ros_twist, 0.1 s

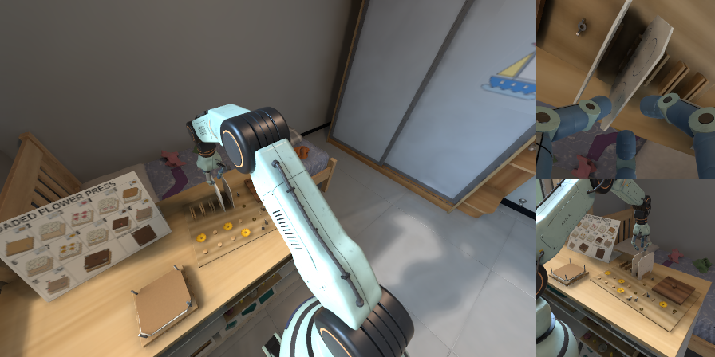R 644 0 188, 13 -1 -99, 13 99 0, 29, tips 0 -22 147, 20 12 147, -20 12 146. Base. Camera 36 161 751, 57 -43 -70, -60 -80 0

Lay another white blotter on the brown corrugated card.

twist: {linear: {x: 0.007, y: 0.008, z: -0.049}, angular: {x: 0.00, y: 0.00, z: -0.04}}
gripper: {position: 0.027}
thumb: {thumb_x: 0.000, thumb_y: 0.030, thumb_z: 0.000}
index: {index_x: -0.025, index_y: -0.015, index_z: 0.000}
middle: {middle_x: 0.020, middle_y: -0.015, middle_z: 0.000}
cmd_vel: {linear: {x: 0.000, y: 0.000}, angular: {z: 0.00}}
